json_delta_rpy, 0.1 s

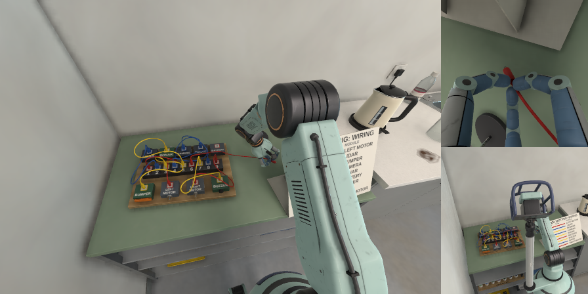R 513 -134 908, -9 -53 -84, 15 83 -54, 6, tips 0 -15 138, 8 1 133, -8 1 133. Base. Camera 49 196 1554, 67 -12 -73, -18 -98 0

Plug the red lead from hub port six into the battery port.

{"arm": {"position": {"x": 8.8, "y": 14.3, "z": 18.6}, "rotation": {"roll": 3.4, "pitch": -0.6, "yaw": 0.0}, "grip": 0.00, "thumb": {"thumb_x": 0.0, "thumb_y": 0.6, "thumb_z": -1.3}}}
